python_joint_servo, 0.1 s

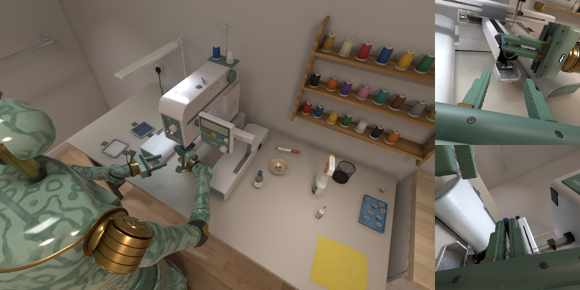R joints 35 14 -42 69 140 -48 13, 539 34 180, 31 95 2, 15 -7 99, 7. L joints 18 35 -59 118 -23 -48 -98, 452 66 161, 88 -41 -25, -42 -91 2, 50. Torso joints 383. Base. Camera 11 -520 1014, 58 35 -74, 51 -86 -1
right.servo_j([0.608, 0.245, -0.728, 1.199, 2.436, -0.840, 0.228])
right.gripper.move(0.007)
left.servo_j([0.307, 0.616, -1.028, 2.065, -0.404, -0.841, -1.711])
left.gripper.move(0.050)
torso.move(0.383)
base.move(0.000, 0.000, 0.000)

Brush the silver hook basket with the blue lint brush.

right.servo_j([0.549, 0.286, -0.746, 1.315, 2.395, -0.776, 0.249])
right.gripper.move(0.000)
